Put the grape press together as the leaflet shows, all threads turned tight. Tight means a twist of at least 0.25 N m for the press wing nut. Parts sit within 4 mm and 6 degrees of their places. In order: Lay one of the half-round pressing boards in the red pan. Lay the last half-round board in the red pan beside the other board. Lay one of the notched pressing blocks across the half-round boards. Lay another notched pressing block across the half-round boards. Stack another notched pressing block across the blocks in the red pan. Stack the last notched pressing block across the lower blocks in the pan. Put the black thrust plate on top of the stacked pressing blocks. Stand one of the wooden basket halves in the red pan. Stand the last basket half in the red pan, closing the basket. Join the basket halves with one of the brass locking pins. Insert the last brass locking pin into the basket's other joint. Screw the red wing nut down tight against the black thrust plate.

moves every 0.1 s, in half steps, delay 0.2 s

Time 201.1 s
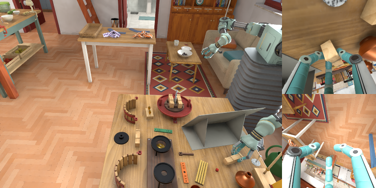C537 R659679648456580541442509419040t500466646i520511647m477514646e702615690 L650724402450584478540500409023t500531653i512492646m488492646e725623428

L503382503
L503358505e546416486
L503348505
L503344507
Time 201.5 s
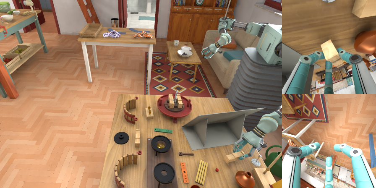C537 R659679648456580541442509419040t500466646i520511647m477514646e702615690 L650715402450584478541500409023t500531653i512493646m489492646e728615426

L502346511
L494346519500502500500
L485348531500504500500
L475354547500506500500
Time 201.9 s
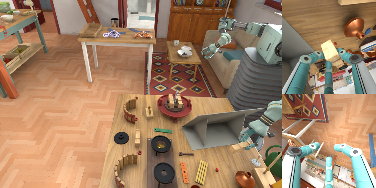C537 R659679648456580541442509419040t500466646i520511647m477514646e702615690 L650692402450584478541500409023t500531653i512493646m489493646e736602425

L467362562500508500500
L458376576500508500500
L451388585498510500500
L445406596498510500500
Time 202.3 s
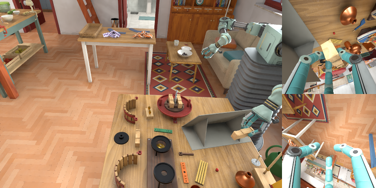C537 R659679648456580541442509419040t500466646i520511647m477514646e702615690 L646670408450584479538500408023t500531653i512493646m489493646e741594426

L441420603498512501500
L435436612498512501500
L431448620498512501500
L428462623498512500500
